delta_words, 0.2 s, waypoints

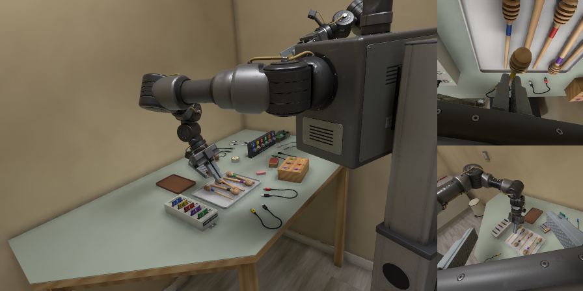R 252 37 999, -93 35 -12, -11 4 99, 110. L -55 456 913, 44 85 -27, 74 -17 65, 6. Base. Camera 543, -4 34 94, 99 11 0

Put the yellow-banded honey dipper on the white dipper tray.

R right 0 L left 26 down 26 near 10 tipnear 9 ccw 3 tipleft 1 close 6 B500500500
